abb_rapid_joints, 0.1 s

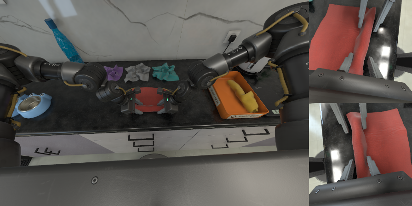R joints 104 23 -126 129 -29 -19 90, 418 -49 21, 14 50 -86, 99 0 16, 38. L joints 92 31 -106 128 -47 -16 87, 423 59 25, 12 -50 -86, -99 1 -14, 44. Torso joints 687. Base. Head -3 56. Camera 121 -4 520, 56 -3 -83, -5 -100 0
T_ROB_R: MoveAbsJ [104.1,23.2,-125.6,128.6,-28.8,-18.8,90.0], vmax, fine, tool0;
T_ROB_R: g_MoveTo 38.2;
T_ROB_L: MoveAbsJ [92.0,30.7,-105.6,127.8,-47.2,-16.3,86.8], vmax, fine, tool0;
T_ROB_L: g_MoveTo 44.3;
Set_torso [686.6];
Set_base [0.0,0.0,0.0];
Set_head [-3.1,56.1];

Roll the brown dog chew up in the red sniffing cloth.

T_ROB_R: MoveAbsJ [104.1,23.3,-125.5,128.0,-28.8,-17.3,90.2], vmax, fine, tool0;
T_ROB_L: MoveAbsJ [91.4,30.3,-105.7,127.3,-47.0,-16.8,86.5], vmax, fine, tool0;
T_ROB_L: g_MoveTo 41.3;
